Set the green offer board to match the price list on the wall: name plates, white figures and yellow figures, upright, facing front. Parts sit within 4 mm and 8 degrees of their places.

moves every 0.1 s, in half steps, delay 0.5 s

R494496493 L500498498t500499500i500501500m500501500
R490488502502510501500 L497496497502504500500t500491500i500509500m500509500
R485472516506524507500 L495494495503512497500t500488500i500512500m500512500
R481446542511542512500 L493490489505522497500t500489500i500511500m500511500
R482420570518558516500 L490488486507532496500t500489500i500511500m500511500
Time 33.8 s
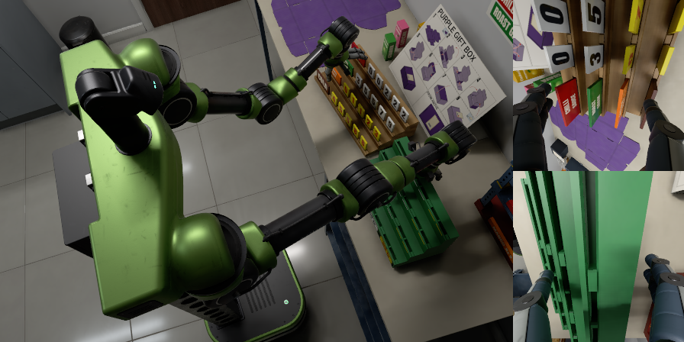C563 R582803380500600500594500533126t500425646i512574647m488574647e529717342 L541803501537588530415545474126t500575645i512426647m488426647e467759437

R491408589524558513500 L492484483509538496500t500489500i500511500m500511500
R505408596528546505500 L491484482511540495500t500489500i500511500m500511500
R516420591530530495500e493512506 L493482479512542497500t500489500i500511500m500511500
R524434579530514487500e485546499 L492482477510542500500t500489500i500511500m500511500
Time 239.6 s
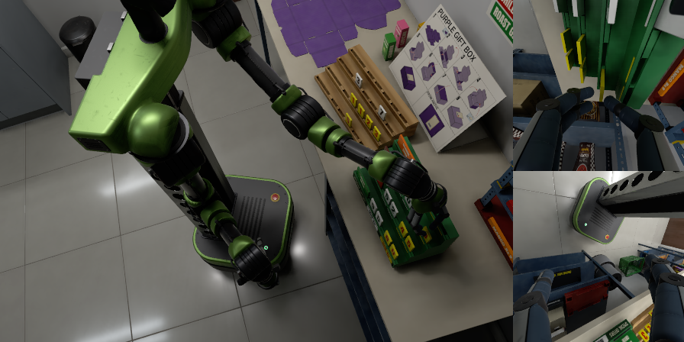C563 R461819327493587549464452580126t500425646i512574647m488574647e412800377 L579785339508593463597500522015t500517645i512485647m488484647e498751416

L435504627504496499500
L439506628504494501500
L444510631506494501500
L448512632506494501500
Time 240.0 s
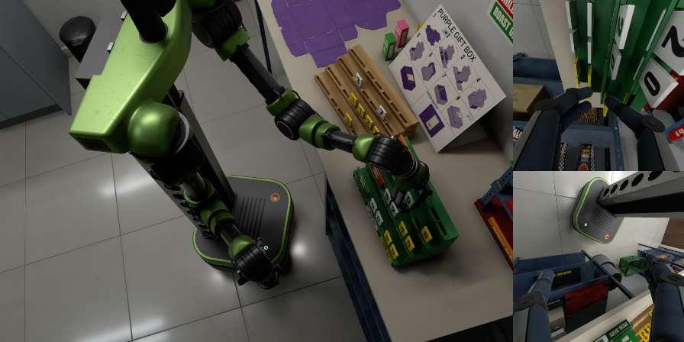C563 R461819327493587549464452580126t500425646i512574647m488574647e412800377 L569783357510593464597499524017t500517645i512483647m488483647e492767426

L453516635506494499500
L459518636506494499500
L464522637506494499500
L470522635506494499500
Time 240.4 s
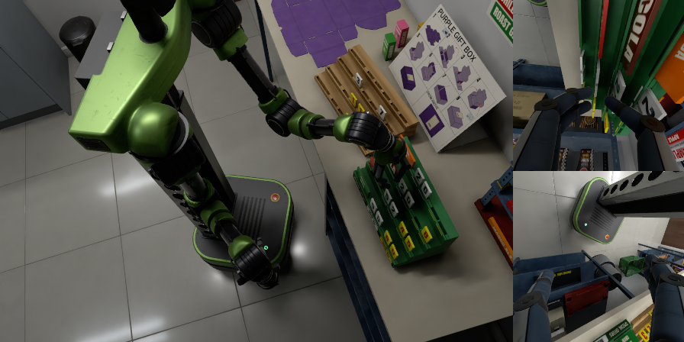C563 R461819327493587549464452580126t500425646i512574647m488574647e412800376 L559784378511593466596498527017t500517645i512483647m488483647e484781438

L472524637506494499500
L476526638506494499500
L480528637506494499500
L484530636
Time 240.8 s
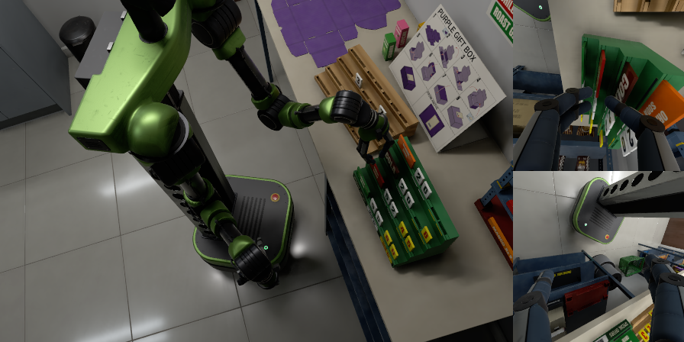C563 R461819327493587549464452580126t500425646i512574647m488574647e413800376 L552787401513594469595496530017t500517645i512483647m488483647e476790450

L486532635504494501500
L488532637504494499500
L488532637506494499500
L488532637
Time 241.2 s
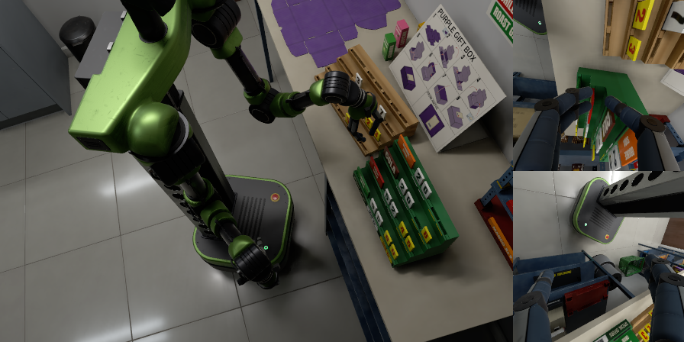C563 R461819327493587549464452580126t500425646i512574647m488574647e413800376 L548791424515595472594494534017t500517645i512483647m488483647e467796462

L489530630504498499500
L488530620502498500500
L490532599502498500500
L492532574
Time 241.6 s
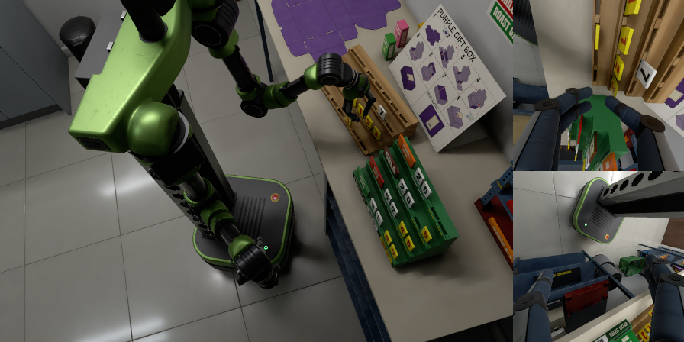C563 R461819327493587549464452580126t500425646i512574647m488574647e413800376 L547797446516595475593494536017t500517645i512483647m488483647e458799471

L495526547
hold
hold
hold
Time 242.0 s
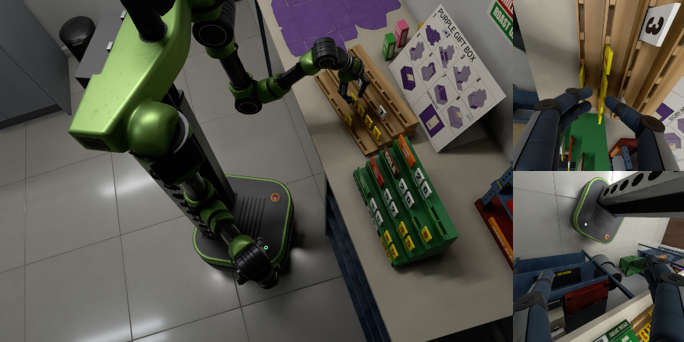C563 R461819327493587549464452580126t500425646i512574647m488574647e413800376 L546802468517596476592493538017t500517645i512483647m488483647e450800476

L498500500
hold
L498502500
L500516500
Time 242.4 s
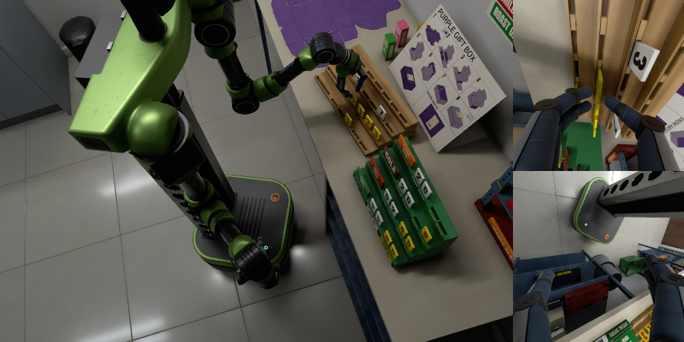C563 R461819327493587549464452580126t500425646i512574647m488574647e413800376 L545806476517596477592492538017t500517645i512483647m488483647e447800477

L500532500
L500542500
L500540500
L498528500
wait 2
